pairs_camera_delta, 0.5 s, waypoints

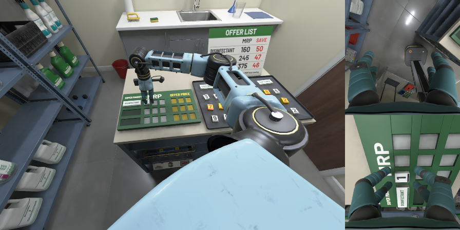R -129 -97 637, 0 58 81, 11 81 -58, 46, tips 19 -31 131, 19 31 131, -19 31 131, -19 -31 131. L -478 87 246, 0 58 81, 77 -52 37, 112, tips 19 66 131, 19 -66 131, -19 -66 131, -19 66 131. Base. Head -40 54. Camera 529, 0 -58 -81

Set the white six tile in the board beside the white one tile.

R: position x=-1 y=-4 z=-6 grip=+1 thumb thumb_x=+0 thumb_y=+0 thumb_z=+0 index index_x=+0 index_y=+0 index_z=+0 middle middle_x=+0 middle_y=+0 middle_z=+0 ring ring_x=+0 ring_y=+0 ring_z=+0 | L: position x=+0 y=+0 z=+0 | base forward=+0 left=+0 turn_left=+0.0
